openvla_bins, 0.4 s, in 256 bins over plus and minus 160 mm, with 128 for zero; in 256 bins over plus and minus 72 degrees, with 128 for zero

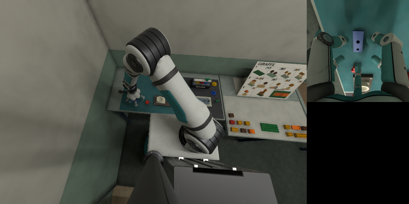R -146 -23 934, 0 38 93, 86 -47 19, 74, tips 0 -45 146, 42 -14 146, 27 36 146, -27 36 147, -43 -14 147. Base. Camera 1689, 0 -37 -93

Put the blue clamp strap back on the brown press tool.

128 129 132 128 128 129 120 128 128 128 128 128 128 128 128 128 128 128 128 128 128 128 128 128 128
